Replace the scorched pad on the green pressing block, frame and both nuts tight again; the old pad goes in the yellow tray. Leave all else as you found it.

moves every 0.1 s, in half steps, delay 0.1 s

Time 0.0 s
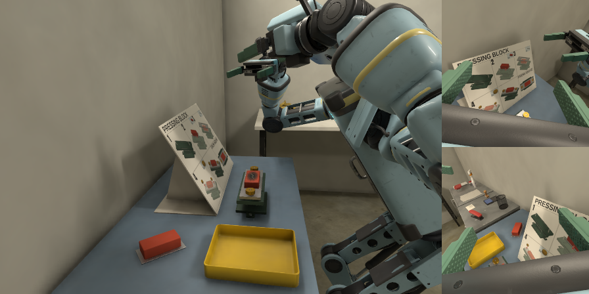C518 R518511478436517425424500565110e560566561 L525500417447525581584503554110e573534315

hold
B495499500
B482497500
B467495501
B459494501
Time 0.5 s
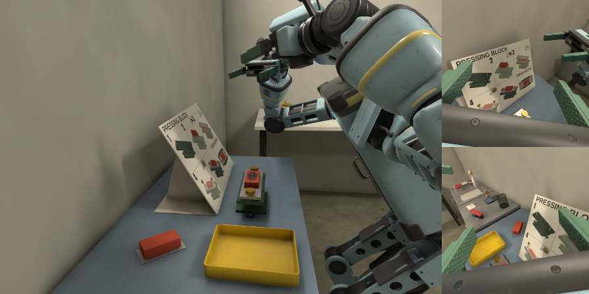C518 R522512478436518425424501565110e564566561 L528501417448525581584502554110e577534315

B462494501
B474496501
hold
hold
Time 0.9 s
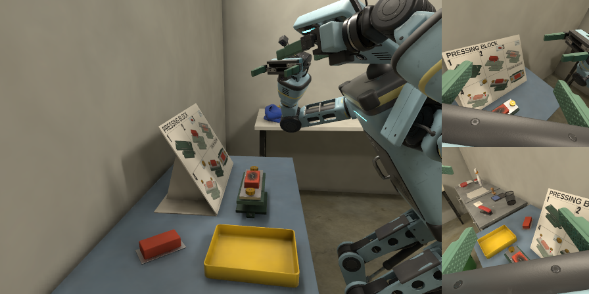C518 R539511476436517425424500565110e579566560 L546500415447525581584503554110e593534313

hold
hold
hold
hold
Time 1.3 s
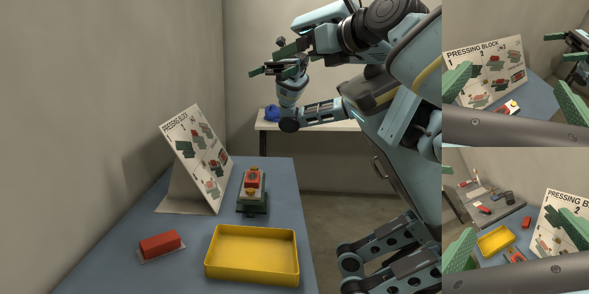C518 R537511477436517425424500565110e579566560 L544500415447525581584503554110e592534313

hold
hold
hold
R497520495505502487460
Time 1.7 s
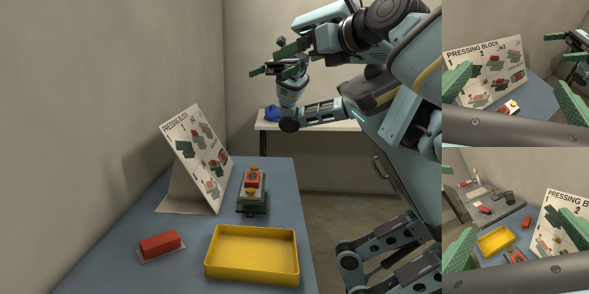C518 R537511476436517425424500565110e579566560 L544500415447525581584503554110e593534313

R491546488512504471460
R486574479517508455460
R483596476524514440460
R483606476529518434465
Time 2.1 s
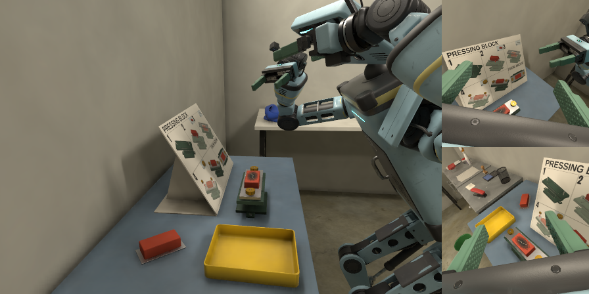C518 R535524473441541431429514569070e577563558 L544500415447525581584503554110e593534313

R484608475532522433500
R486608476535526436500e467462451
R487606477538530438500e471438459
R487604477540532442500e474418462
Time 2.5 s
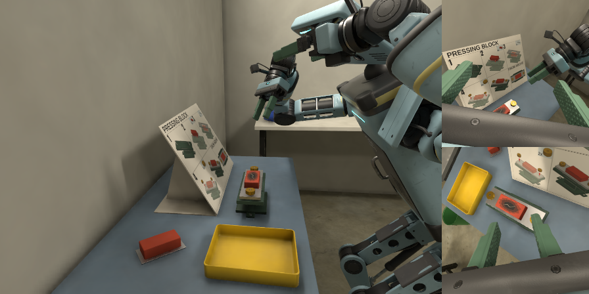C518 R531548468462581455453525585042e570556549 L544500415447525581584503554110e593534313

R486600482541534448500e475422448
R488588486537532456500e478434440
R491572488533528465500e482448435
R495550491527520475500e489466446
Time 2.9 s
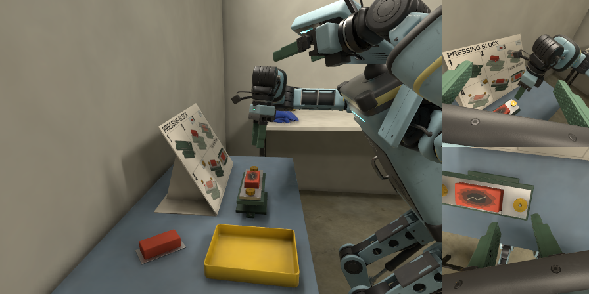C518 R528569464490599488484510598042e565539538 L544500415447525581584503554110e593534313

R496532492518514484500e494476459
R498516496e498486483
R498504499503502500500
hold
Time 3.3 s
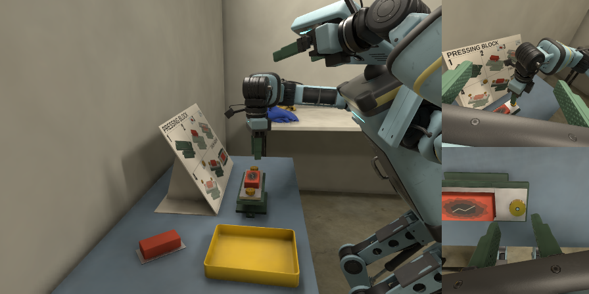C518 R528575462500600500493500600042e563534529 L544500415447525581584502554110e593534313

R500500500
R500504500500502500500
R496518502500518500500
R492532504500536500500
